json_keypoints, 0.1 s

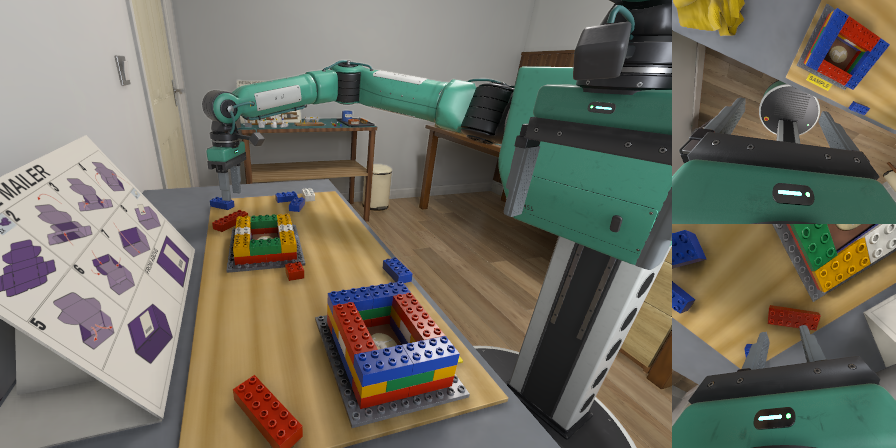R 604 -576 91, 0 0 -100, 66 75 0, 46. L 454 133 259, 0 0 -100, 0 -100 0, 110. Base. Camera 799 264 389, -47 -77 -42, -86 51 3
{"right": {"points": [604.6, -576.5, 211.1, 582.2, -600.9, 91.1, 626.3, -551.3, 91.1]}, "left": {"points": [454.7, 132.4, 379.2, 454.5, 67.6, 259.1, 454.4, 197.6, 259.3]}, "base": [0.0, 0.0, 0.000]}

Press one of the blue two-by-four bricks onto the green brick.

{"right": {"points": [605.6, -633.5, 207.9, 581.3, -656.1, 87.9, 629.9, -611.0, 87.9]}, "left": {"points": [454.8, 132.9, 379.3, 454.5, 68.0, 259.2, 454.5, 198.0, 259.4]}, "base": [-0.1, 0.1, 0.000]}
